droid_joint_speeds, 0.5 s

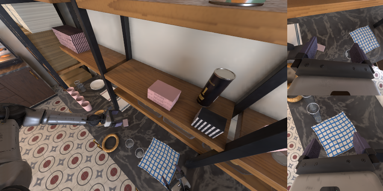R joints -22 1 -5 117 44 -62 108, 333 -95 200, 46 66 -59, 88 -45 17, 94. L joints 67 80 -113 112 -64 -8 -47, 441 372 304, 68 -47 -56, -57 -82 0, 94. Torso joints 707. Base. Head 29 49. Camera 229 37 954, 58 32 -75, 48 -88 0

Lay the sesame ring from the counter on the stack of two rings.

[0.00, 0.00, 0.00, 0.00, 0.00, 0.00, 0.00, 0.00, -0.44, -0.11, -0.18, 0.05, 0.09, -0.81, -0.07, 0.55, 0.000, 0.000, 0.000, 0.000, 0.00, 0.00]
